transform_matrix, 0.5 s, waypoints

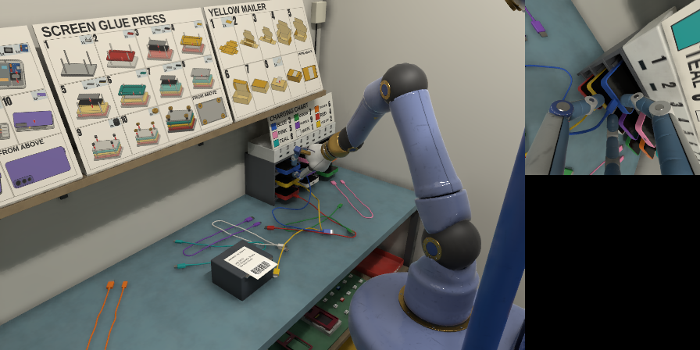R 625 -243 137, 76 -6 -65, 25 -89 38, 29, tips 0 -22 147, 19 11 146, -20 11 146. Base. Camera -129 804 759, 59 -67 -45, -75 -66 0
matrix: 0.599 0.250 0.761 0.625 0.448 -0.892 -0.060 -0.243 0.664 0.377 -0.646 0.137; gripper: 0.029; thumb: 0.000 -0.022 0.147; index: 0.019 0.011 0.146; middle: -0.020 0.011 0.146
base: 0.000 0.000 0.000

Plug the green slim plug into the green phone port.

matrix: 0.599 0.250 0.761 0.598 0.449 -0.892 -0.060 -0.243 0.664 0.377 -0.646 0.136; thumb: 0.000 -0.023 0.147; index: 0.019 0.011 0.147; middle: -0.020 0.011 0.147
